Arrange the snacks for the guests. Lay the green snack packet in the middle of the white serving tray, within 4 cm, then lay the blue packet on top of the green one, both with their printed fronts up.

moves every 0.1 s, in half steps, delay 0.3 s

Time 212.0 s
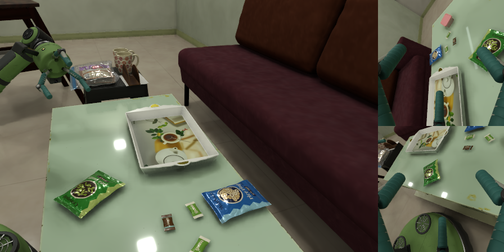C529 R432574306544536582588502452102e349592248 L426565417562530428424543452102e338587434

hold
L506510487503502502500
L516524467507504504500
L527544441513508506500
L534564422518512509500
L538578413521514511500
L537588410523514512500
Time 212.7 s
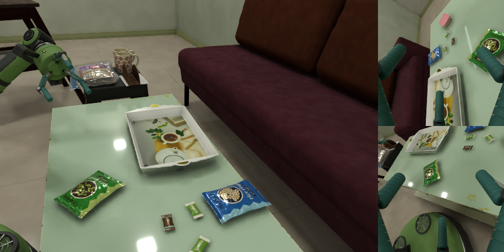C529 R432574306544536582588501452102e350592248 L427567415561532427422543454102e338587434

L536594412524516510500
L535600414526516511500
L534604420524516510500
L531608428523516512500
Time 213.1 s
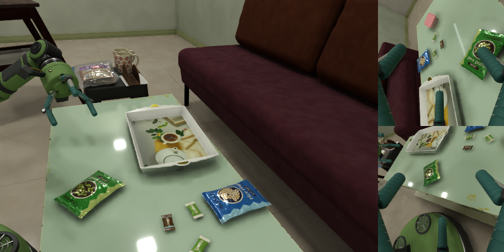C529 R432574306544536582588501452102e350592248 L434581399552545427416543466102e343588435

L525602440520514510500e544516494
L519590455516512508500
L511566471512508507500
L505538484507504504500
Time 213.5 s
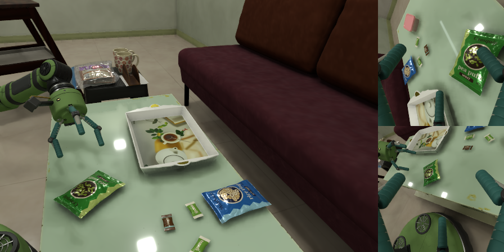C529 R432574306544536582588501452102e349592248 L439597387543556429411541479102e350590435

hold
hold
hold
hold
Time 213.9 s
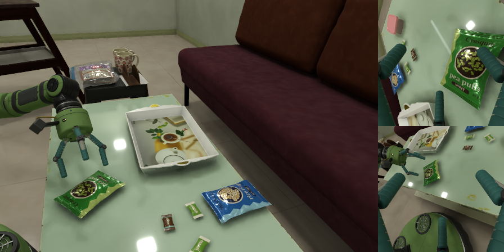C529 R432574306544536582588502452102e350592248 L440605384539561431410540484102e352591434

L506518490
L512538481
L514560478
L513570480
L508568486
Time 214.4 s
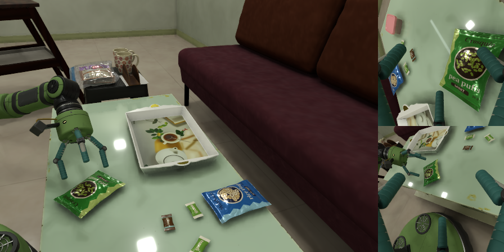C529 R432574306544536582588501452102e350592248 L441608383539561431410540484102e353592433

L504556493500500500478
L497536505
L489520517500500500490
L485514524500500500490
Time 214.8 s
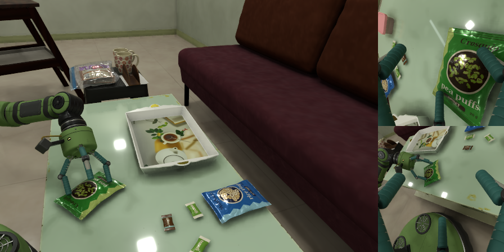C529 R432574306544536582588502452102e350592248 L443618380539561431410540484102e353594430

L486514526502500501490
L490512520502500501490
L493508512502500501490
L496508507502500501490
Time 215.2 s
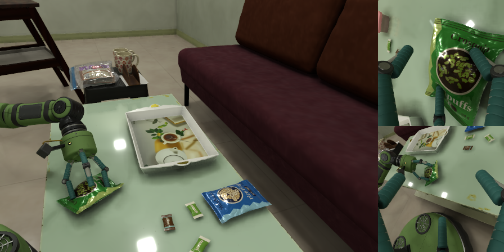C529 R432574306544536582588501452102e350592248 L441620383539561431410540484072e350593430

L497508505501500503490
L498508503501500503490
L499508502501500503490
L499508502501500503490
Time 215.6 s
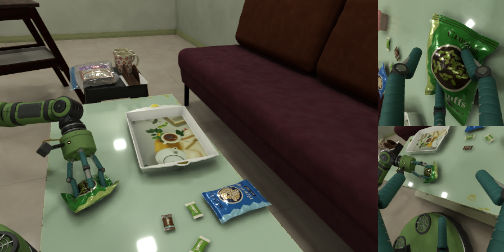C529 R432574306544536582588501452102e350592248 L441620384539560431410541484066e349593430

L497506501501500503490
L497506501501500503490
L497506501501500503494
hold
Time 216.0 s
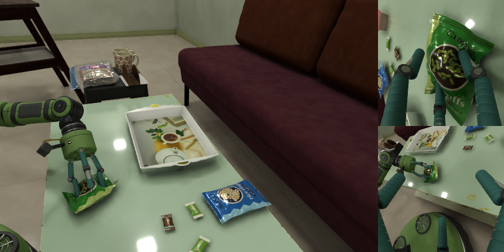C529 R432574306544536582588501452102e350592248 L441621384539561431410540484054e349593430

hold
hold
L500500500500500500492
L498488499
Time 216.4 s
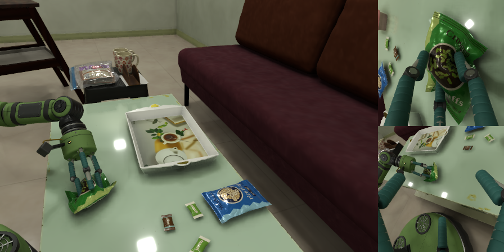C529 R432574306544536582588501452102e350592248 L441621384539561431410540484043e349593431

L498468499
L500440500
L502420501
L500412500
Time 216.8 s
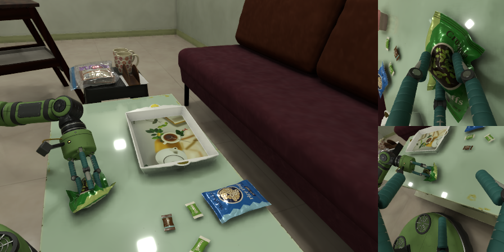C529 R432574306544536582588501452102e350592248 L440620384539561431410540484036e349593431

L501424498
hold
hold
L500492500
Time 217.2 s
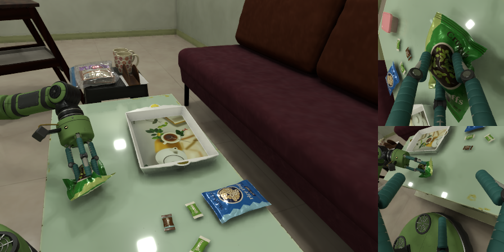C529 R432574306544536582588502452102e350592248 L441608384539561431410540484036e351591434

hold
hold
hold
hold
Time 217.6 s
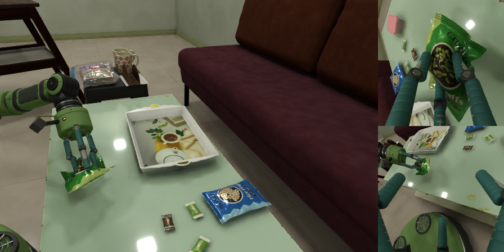C529 R432574306544536582588502452102e350592248 L441604384539561431410540484036e353590436

hold
hold
hold
L513488520499494502500
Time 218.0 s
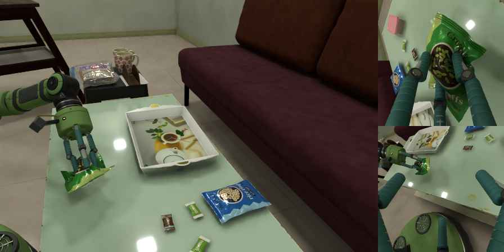C529 R432574306544536582588502452102e350592248 L441604384539561431410540484036e353590436

L529476544499490502500
L549466576500482500500
L563466596502476501500
L570466610502470501500
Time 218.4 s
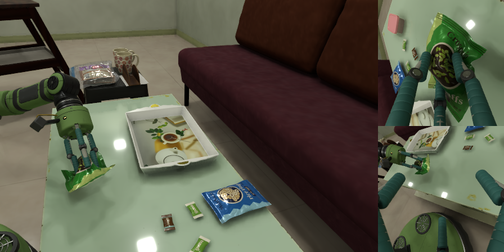C529 R432574306544536582588502452102e350592248 L441603386540561431410540483036e353590436

L575470618502464501500
L578474620500462500500
L579478623500460500500
L581484624502458501500
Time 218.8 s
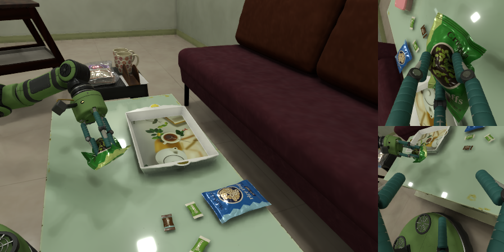C529 R432574306544536582588502452102e350592248 L452597403549562438413539470036e359587441

L581490624502458501500
L581496624502460501500
L579504623502460501500
L577518621502464501500
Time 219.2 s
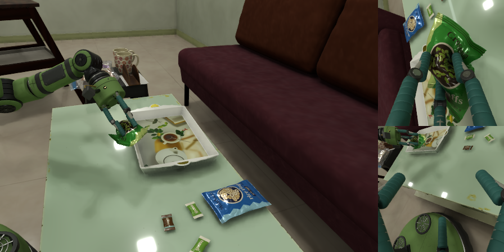C529 R432574306544536582588502452102e350592248 L464595419560562449420539454036e364585443

L573536617502466501500
L566566602502474501500
L554590583502480501500
L536606556
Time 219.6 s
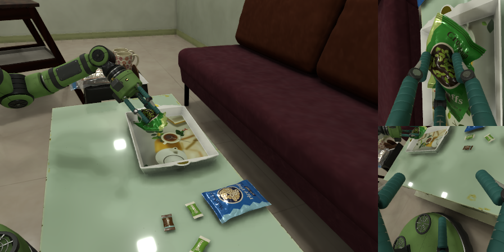C529 R432574306544536582588501452102e350592248 L478596441569563464432538437036e374582446

L520606532
L508590514
L502570504
L500544500
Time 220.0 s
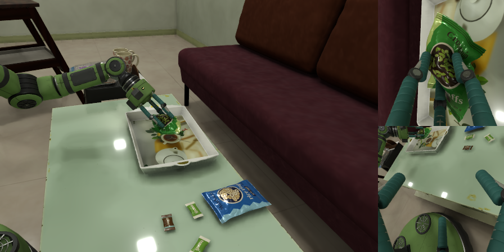C529 R432574306544536582588502452102e350592248 L485610452571563470438538432036e380582443

hold
hold
hold
hold
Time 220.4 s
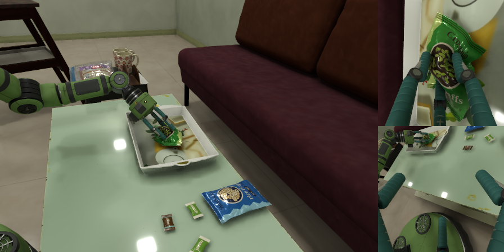C529 R432574306544536582588502452102e350592248 L485619453572563470438538432036e381584441

hold
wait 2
L500500500500500500525
L501498498500500500532
L507492497
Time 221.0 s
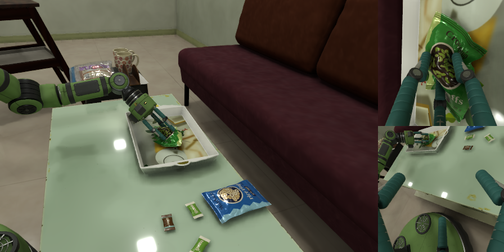C529 R432574306544536582588501452102e350592248 L485619453572563470438538432036e381585441

L512488496500500500525
L515482495
L515476495500500500511
L515466495
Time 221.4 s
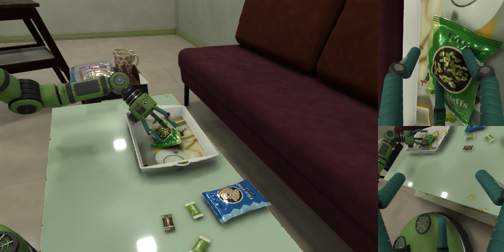C529 R432574306544536582588502452102e350592248 L486619452572563470438538432076e381584441

L515454495500500500514
L514434492
L517414487500500500506
L523398474499498497500
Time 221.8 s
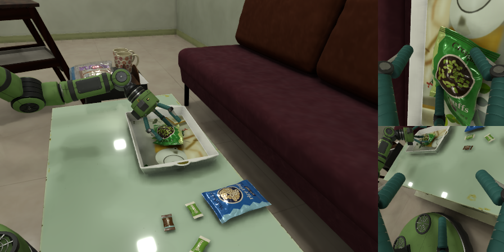C529 R432574306544536582588502452102e350592248 L488614452572563470438538432096e383583442

L532394456
L543412430499496497500
L555434412499494497500
L563462395498492496500
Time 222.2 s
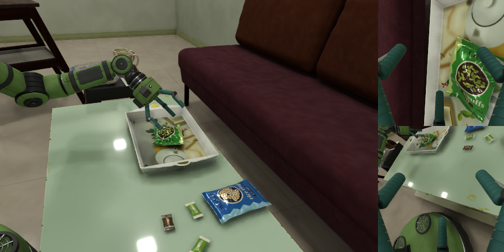C529 R432574306544536582588501452102e350592248 L491600448572563471439539431102e385579444

L567480389499492494500
L570494384499492494500
L571500382499492494500
L571506382497490493500e558516437
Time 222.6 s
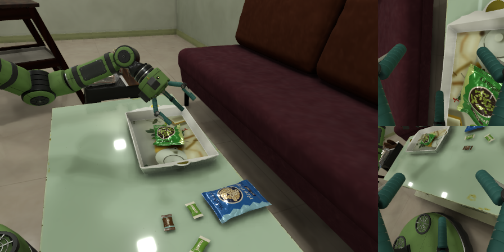C529 R432574306544536582588502452102e350592248 L499592436574562473441539429102e390578443

L570510384497490493500
L569514383497490493500
L569518383500490493500
L569522383500492493500
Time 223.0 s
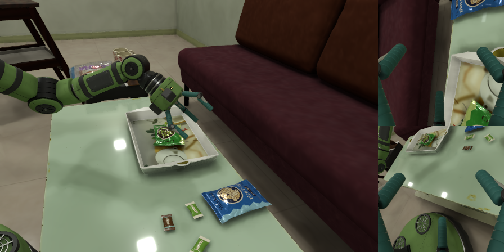C529 R432574306544536582588501452102e350592248 L511592417577560476446540426102e400581435

L569528385499492494500
L567536389499492494500
L561544394
L550552413500494496500
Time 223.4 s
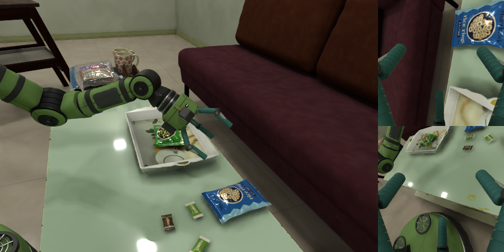C529 R432574306544536582588501452102e349592248 L522595399580557480451541423102e409583422

L535552437
L519542462
hold
hold
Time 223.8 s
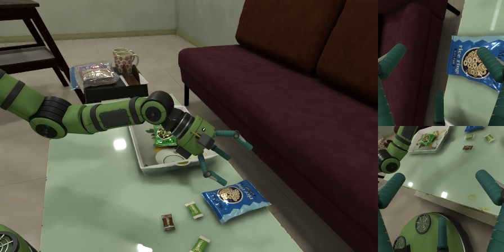C529 R432574306544536582588502452102e349592248 L531601383582555483455542421102e416583406

hold
hold
hold
hold
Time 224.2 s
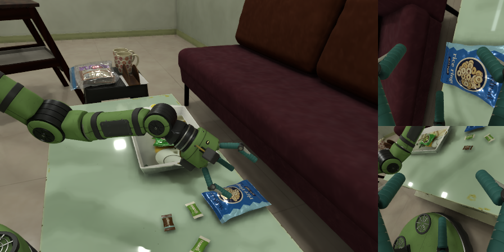C529 R432574306544536582588501452102e349592248 L533605380582554483456542421102e418583401

hold
L501502503
hold
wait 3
L511516497
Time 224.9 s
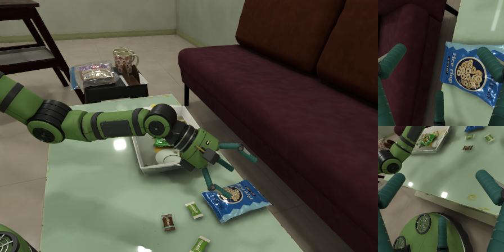C529 R432574306544536582588502452102e349592248 L533606380582554483456542421102e418583401

L519536496
L526558493e520482484
L523568493
L517562496
L506552499500500500478
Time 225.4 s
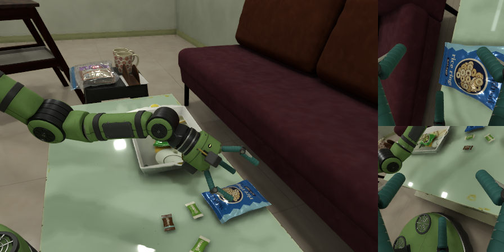C529 R432574306544536582588502452102e349592248 L535610380582555483456542421102e419582400

L492536502
L479522503500500500490
L473516505500500500490
L472516506499500502490
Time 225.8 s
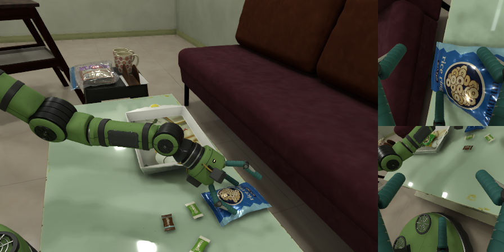C529 R432574306544536582588502452102e349592248 L537618379582554483456542421102e421580398

L480514506499500502490
L488510504501498503490
L492508502502500501490
L496508500501500503490
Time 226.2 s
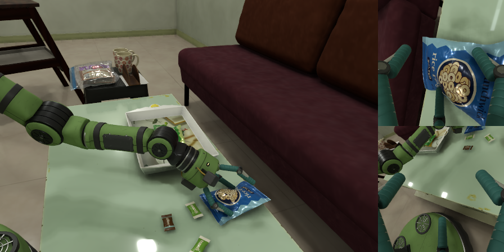C529 R432574306544536582588501452102e350592248 L533620380582554483456542420090e417584400

L497508501499500502490
L500506500499500502490
L500506500500500500490
L500506500500500500490
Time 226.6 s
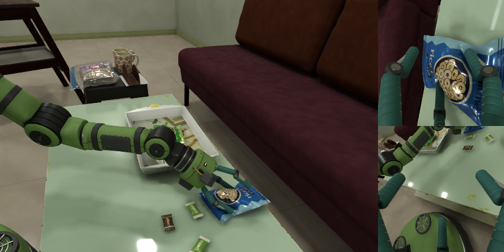C529 R432574306544536582588501452102e350592248 L532620380582554483456542421071e417585400

L500506500502500501490
L500506500502500501490
hold
L500504500499500502497
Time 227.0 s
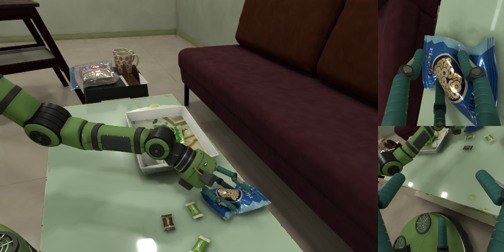C529 R432574306544536582588501452102e350592248 L533621380582554483456542420052e417585400

hold
L500502500499500502493
L500492500
L500478500
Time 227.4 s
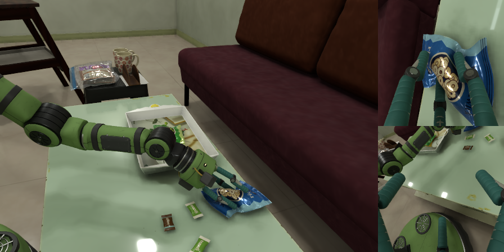C529 R432574306544536582588501452102e350592248 L532621380582554483456542421042e417585400

L500452500
L500430500e503494514
L500414500e507490516
L500414500e509488515
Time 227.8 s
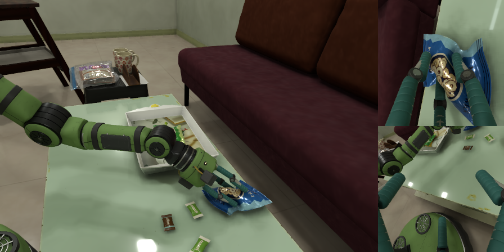C529 R432574306544536582588502452102e350592248 L532619380582555483456542421036e417585400

L502436501
hold
hold
hold
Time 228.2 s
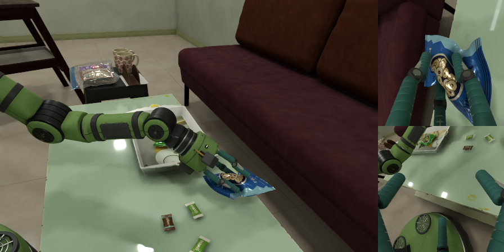C529 R432574306544536582588501452102e349592248 L532605380582555483456542420036e417583402

hold
hold
hold
hold
L499500497
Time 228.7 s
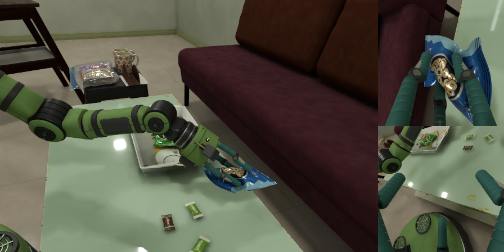C529 R432574306544536582588502452102e350592248 L533604380582555483456542420036e418583403

hold
hold
hold
L500500500
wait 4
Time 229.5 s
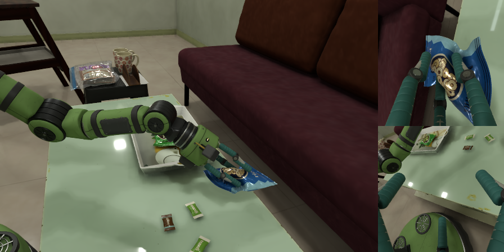C529 R432574306544536582588502452102e350592248 L532604380582555483456542421036e418583402

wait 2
L486488522500498500500
L470476545
L451466575500496500500
L436464595500494500500e450526558
L428468608501494503500e441528560
